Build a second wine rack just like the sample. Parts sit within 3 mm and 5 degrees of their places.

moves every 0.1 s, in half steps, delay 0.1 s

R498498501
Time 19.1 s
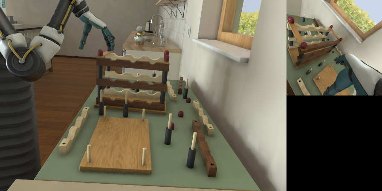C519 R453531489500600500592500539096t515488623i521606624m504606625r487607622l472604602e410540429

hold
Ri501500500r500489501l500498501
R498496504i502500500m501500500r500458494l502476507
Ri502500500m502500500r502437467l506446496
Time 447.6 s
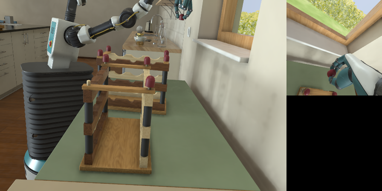C519 R547494556500600502593501464018t515529624i525563626m506561625r490538559l479539553e477500592

hold
B498497495
B494492488
B489486479
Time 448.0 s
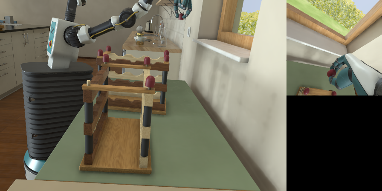C519 R546493554500600502593501463018t515529624i525563626m506561625r490538559l479539553e476500591

B485480472
B481475465
B478471458
B475469453
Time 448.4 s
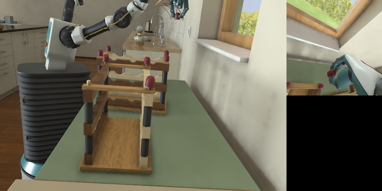C519 R536493526500600502589501455018t515529624i525563626m506561625r490538559l479539553e471500572

B473467450
B471464447
B471464446
B470463445
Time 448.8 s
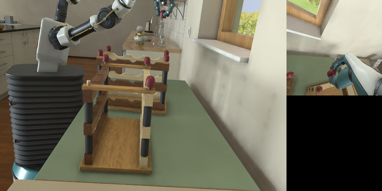C519 R514493483501600502581501442018t515529624i525563626m506561625r490538559l479539553e458500540

B471464446
B472466448
B475469452
B478472458
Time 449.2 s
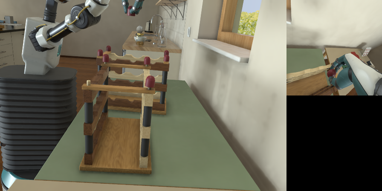C519 R485494442501600502571501430018t515529624i525563626m506561625r490538559l479539553e438500507

B481475464
B485480471
B489485478
B493491486
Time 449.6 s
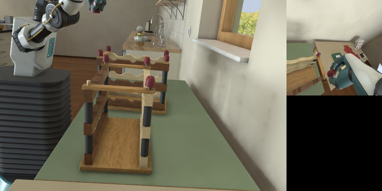C519 R463493419501600502564501423018t515529624i525563626m506561625r490538559l479539553e421500487

hold
R499496505
hold
hold
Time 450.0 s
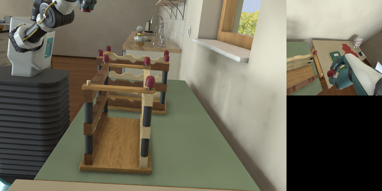C519 R460493416501600502563501422018t515529624i525563626m506561625r490538559l479539553e417500482

hold
R497516495500502500500
R502536492500504500500
R509562483498508501500
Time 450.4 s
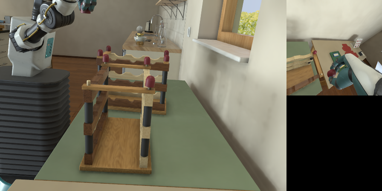C519 R460495415501600502562501422018t515529624i525563626m506561625r490538559l479539553e417501482

R508578474498510501500
R506590471498512501500
R503592470500514500500
R503588473498512501500
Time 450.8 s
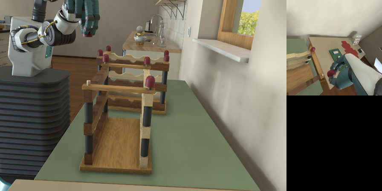C519 R462511410501600501556500417018t515529624i525563626m506561625r490538559l479539553e420517477

R501580478498510501500
R501566486498508501500
R501550490500506500500
R499530494500504500500
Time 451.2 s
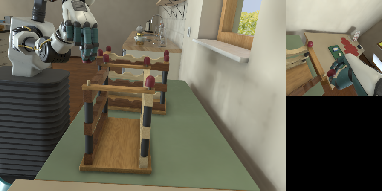C519 R463527405500600500551500414018t515529624i525563626m506561625r490538559l479539553e417533471

R499516498
hold
hold
R497496502
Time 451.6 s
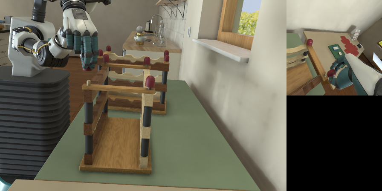C519 R463530404500600500550500413018t515529624i525563626m506561625r490538559l479539553e415537470

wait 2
R498508504499500498500
R498520504498500497500
R499528503500500496500
R499526503500500496500
R498518504
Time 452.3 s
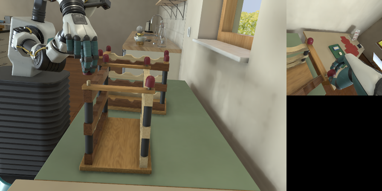C519 R463534404501600500550499413018t515529624i525563626m506561625r490538559l479539553e412542468

R499512505
R498510504
R498512504
R497512502
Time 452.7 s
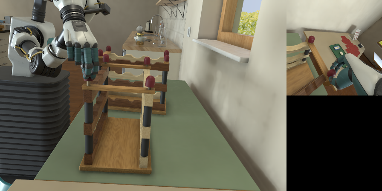C519 R463538404503600499550498413018t515529624i525563626m506561625r490538559l479539553e409545466

R497510502
R499510503
R499510503
hold
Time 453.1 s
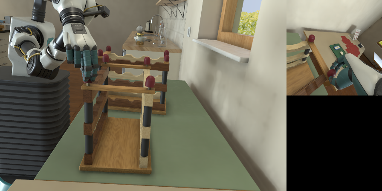C519 R463539404503600499550498413018t515529624i525563626m506560625r490538559l479539553e408547465

hold
hold
R498500501500500500500t502510497i498493498m500497499
R498496501t501503499i499497499m500499499
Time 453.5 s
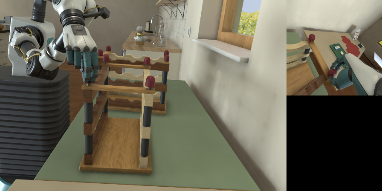C519 R463540404503600499550498413017t514529624i525563626m506560624r490538559l479539553e407548465

Rt500499500i500501500m500501500
R498494501t500497500i500503500m500503500
R498490504t500496500i500505500m500505500
R498482504t501491500i500511499m500512500r500501503l500500503
